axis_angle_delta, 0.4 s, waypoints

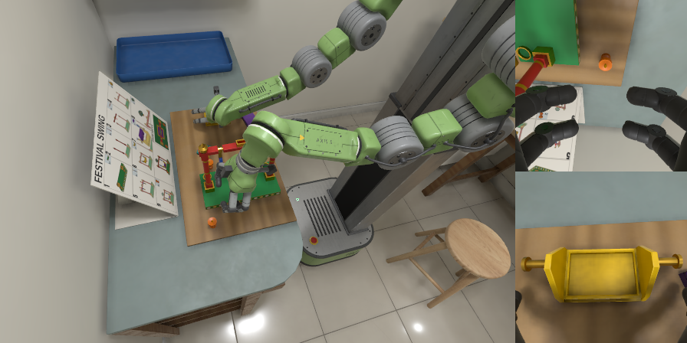R 557 -306 49, -3 -68 -73, -100 4 0, 126, tips 18 -90 136, 18 90 137, -18 89 137, -18 -89 137. L 606 132 188, 34 -4 -94, -2 100 -5, 42, tips 18 29 131, 18 -29 131, -18 -29 131, -18 29 131. Base. Camera 658 455 813, -21 -51 -84, -96 26 8

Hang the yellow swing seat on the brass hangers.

right position: -0.1 -0.3 -0.5; rotation: 0.14 -0.71 0.69 0.2; thumb: 0.0 0.2 0.2; index: 0.0 -0.4 0.3; middle: 0.0 -0.4 0.3; ring: 0.0 0.2 0.2
left position: 0.0 0.0 0.0; gripper: 4.3; thumb: 0.0 0.0 0.0; index: 0.0 0.0 0.0; middle: 0.0 0.0 0.0; ring: 0.0 0.0 0.0
base: 0.0 0.0 0.0
